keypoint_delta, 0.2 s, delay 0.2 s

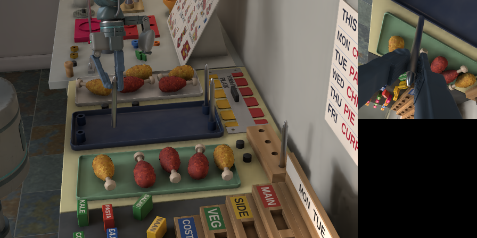R -184 714 1361, 4 93 -36, 95 7 29, 13. Camera 912, -1 52 86, 100 2 0

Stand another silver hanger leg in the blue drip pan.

R407511536491494493469490472
